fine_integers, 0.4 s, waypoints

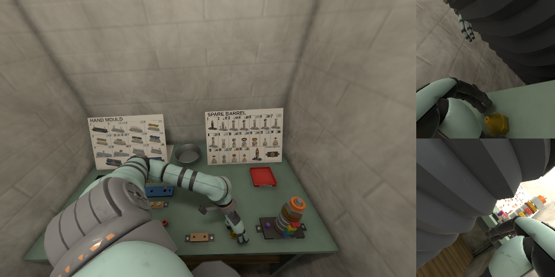R 154 -175 13, 24 27 -93, 51 78 36, 81, tips 13 -10 103, 18 89 104, 3 90 105. L 273 150 22, -1 0 -100, 7 100 0, 43, tips 13 -12 104, 20 -67 106, 5 -67 105. Base. Head 45 36. Camera 90 62 638, 53 57 -63, 70 -71 -5
15435,-17499,1277,8527,28177,5035,8060,1269,-1040,10329,1783,8900,10427,341,8964,10527,27277,15029,2195,-1022,-31288,67,4301,1264,-1177,10436,2015,-6732,10554,546,-6744,10525,0,0,0,7837,6284

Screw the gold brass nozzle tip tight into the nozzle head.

15426,-17467,1276,8530,28175,5054,8060,1258,-1031,10331,1784,8896,10429,337,8961,10529,27277,15029,1395,-874,-31448,31,3946,1264,-1477,10435,2015,-6432,10554,546,-6444,10525,11,-16,-5,7824,6284
